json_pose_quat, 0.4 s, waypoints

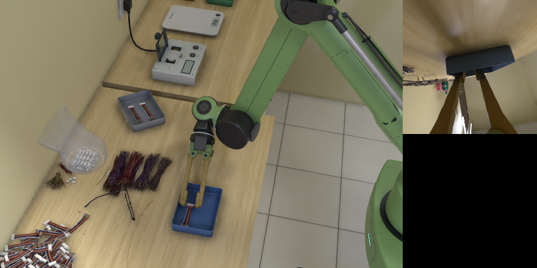R 625 29 29, -3 87 -49, -100 -4 0, 23. Camera 427 957 1189, 14 -71 -69, -97 -22 3
{"arm": {"position": [0.625, 0.029, 0.029], "rotation": [0.351, -0.623, 0.598, 0.362], "gripper": 0.023}}

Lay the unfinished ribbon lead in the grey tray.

{"arm": {"position": [0.624, 0.029, 0.035], "rotation": [0.307, -0.725, 0.551, 0.277], "gripper": 0.017}}
